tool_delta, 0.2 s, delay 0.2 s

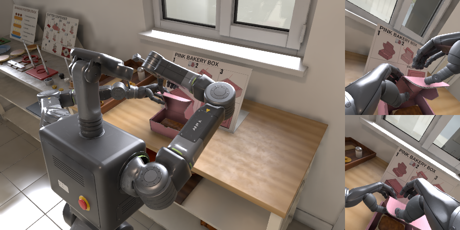R -68 617 1033, -10 98 15, 58 -7 81, 37, tips 15 21 124, 21 73 126, 4 74 125, -12 74 121, -27 76 110. L -76 689 1052, 78 41 -48, -57 14 -81, 30, tips 14 -24 124, 22 -68 125, 4 -69 124, -13 -68 122, -28 -68 109. Base. Camera 826, -4 60 80, 100 6 0

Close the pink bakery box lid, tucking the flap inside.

R500500500500500500501t499500500i500500500m500500500l500500500 L497505496503500504513t501506500i499494500m500495501r500495500l500492500 B500500500
